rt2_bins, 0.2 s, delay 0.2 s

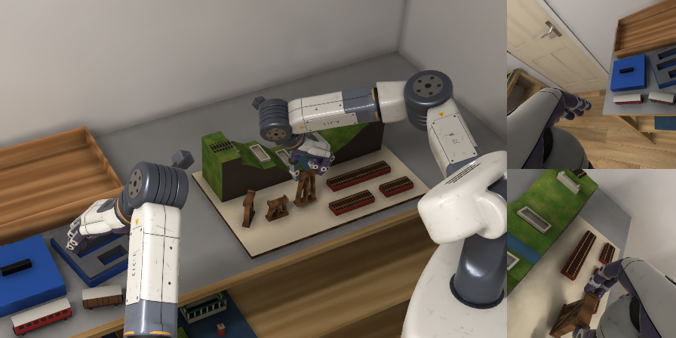R 526 -466 116, 0 0 -100, -55 -83 0, 43, tips 15 18 124, 24 77 125, 6 77 125, -10 40 58, -21 39 53. L 606 155 369, 0 0 -100, -100 0 0, 96, tips 15 12 123, 21 -106 124, 4 -106 125, -13 -107 122, -28 -104 102. Base. Camera -33 927 1373, 34 -69 -64, -88 -47 3

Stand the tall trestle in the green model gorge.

0 135 120 136 128 128 156 180 128 128 128 128 128 128 128 128 128 127 129 128 128 129 127 128 128 128 128 128 128 0 128 128 128 128 128 128 128 128 128 128 128 128 128 128 128 128 128 128
